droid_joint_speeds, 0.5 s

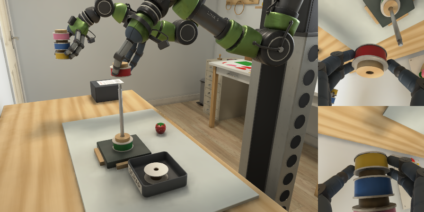R joints 7 18 96 -12 -59 -111, 728 -262 248, 58 35 -73, -52 86 0, 50, tips 0 -34 145, 12 34 147, -12 34 147. L joints -16 11 112 -25 -81 -111, 610 83 246, 35 -33 -88, 67 74 0, 50, tips 0 34 145, 12 -33 146, -12 -34 147. Torso joints 752. Base. Camera 808 758 388, -39 -85 -34, -91 42 0

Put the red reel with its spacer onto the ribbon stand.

[0.00, 0.00, 0.00, 0.00, 0.00, 0.00, 0.72, 0.000, 0.000, 0.000, 0.000, 0.000, 0.000, 0.000, 0.000, 0.000, 0.13, 0.03, -0.04, -0.01, 0.01, 0.00, 0.72, 0.000, 0.000, 0.000, 0.000, 0.000, 0.000, 0.000, 0.000, 0.000, 0.000, 0.000, 0.000, 0.000]
